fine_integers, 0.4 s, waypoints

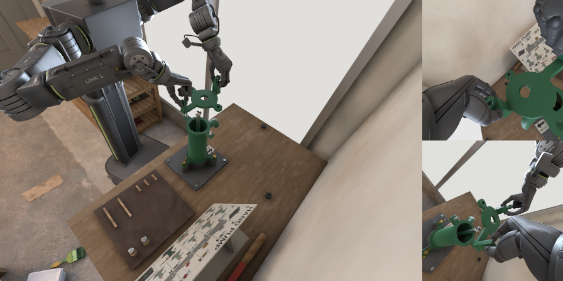R 540 -187 412, 33 -10 -94, 29 96 0, 0, tips 14 32 104, 14 49 105, 6 37 53, -9 36 47, -18 35 43. L 588 -31 412, 0 0 -100, -96 29 0, 18, tips 13 -24 104, 20 -54 105, 6 -54 105, -9 -35 48, -18 -35 43. Base. Camera 815 -612 839, -23 60 -77, 89 44 7
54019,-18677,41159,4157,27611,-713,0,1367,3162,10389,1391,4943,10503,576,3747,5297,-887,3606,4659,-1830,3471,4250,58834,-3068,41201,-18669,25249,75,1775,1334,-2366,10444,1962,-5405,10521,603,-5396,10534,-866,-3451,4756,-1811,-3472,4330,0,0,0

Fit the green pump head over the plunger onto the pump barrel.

53437,-21984,39296,4041,27668,-774,0,1461,5115,9542,1707,2886,9556,575,3749,5288,-860,3585,4672,-1763,3376,4328,58049,-6271,39457,-18782,25174,68,286,1504,-4444,9669,1790,-4388,10212,457,-4289,10113,-882,-3465,4731,-1776,-3474,4327,-6,11,-2
